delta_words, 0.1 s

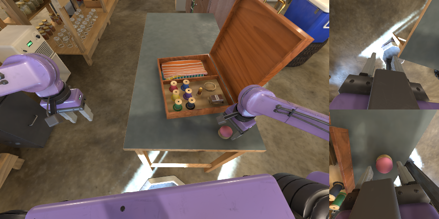R 272 534 242, 0 100 0, 48 0 -88, 70. L -294 422 237, 0 100 0, 99 0 14, 46. Base. Camera 584, 0 84 54, 100 0 0

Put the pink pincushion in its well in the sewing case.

R down 18 near 1 tipaway 0 L right 0 B500500500
